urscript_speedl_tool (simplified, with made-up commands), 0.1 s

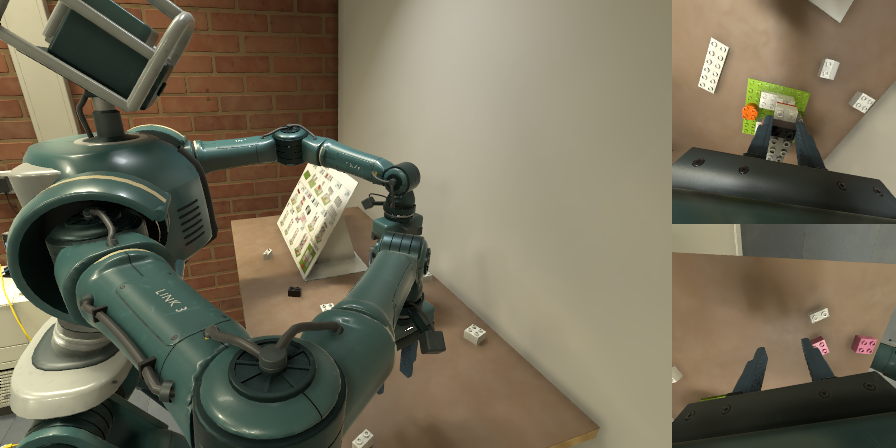R 88 436 425, 0 100 0, -83 0 -55, 48. L 136 415 734, -1 100 1, 83 0 56, 30. Base. Camera 1287, 0 39 92, 100 0 0

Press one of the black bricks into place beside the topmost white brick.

right: speedl(in_tool([0.000, 0.000, 0.000, 0.00, 0.00, 0.00]), a=5)
right: rq_move(143)
left: speedl(in_tool([-0.004, -0.003, 0.005, 0.00, 0.00, 0.00]), a=5)
left: rq_move(208)
set_base([0.000, 0.000, 0.00])
